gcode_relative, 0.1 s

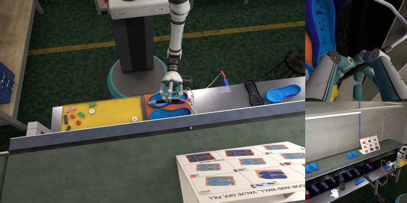R 614 133 127, 93 -23 -29, 5 -70 71, 16, tips 0 -11 139, 11 -10 141, 8 16 143, -8 17 143, -11 -10 141. Base. Camera 1037 -18 1035, -43 6 -90, 15 99 0

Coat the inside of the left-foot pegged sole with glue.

G91 G1 X1.3 Y9.3 Z1.1 A1.2 B-0.2 C-0.4 S0.7
